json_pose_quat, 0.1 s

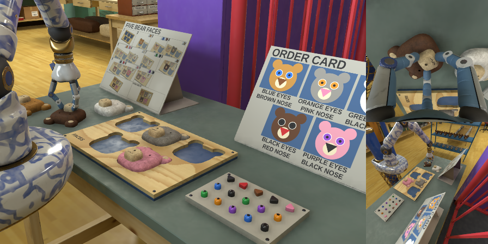R 410 349 45, 1 0 -100, 86 -52 0, 37, tips 0 -25 146, 23 13 146, -24 14 146. Base. Camera -158 -793 488, 64 66 -38, 72 -69 0
{"arm": {"position": [0.410, 0.349, 0.045], "rotation": [0.002, 0.871, 0.492, 0.002], "gripper": 0.037, "thumb": [0.000, -0.025, 0.146], "index": [0.023, 0.013, 0.146], "middle": [-0.024, 0.014, 0.146]}, "base": [0.000, 0.000, 0.000]}

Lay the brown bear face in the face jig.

{"arm": {"position": [0.410, 0.350, 0.052], "gripper": 0.022, "thumb": [0.000, -0.011, 0.141], "index": [0.008, 0.004, 0.139], "middle": [-0.006, 0.004, 0.138]}}
